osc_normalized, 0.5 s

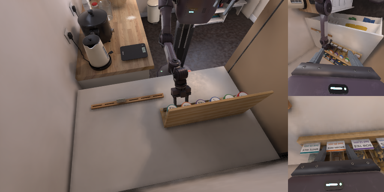R 760 -123 56, 53 12 -84, -22 98 0, 61. L 332 68 413, 47 -45 -76, -9 83 -54, 80. Base. Camera 1157 -308 862, -49 -6 -87, -4 100 -4

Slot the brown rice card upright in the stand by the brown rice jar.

[0.000, 0.000, 0.003, -0.004, 0.003, -0.002, -0.37, 0.000, 0.000, 0.000, 0.000, 0.000, 0.000, -0.45, 0.000, 0.000, 0.000]
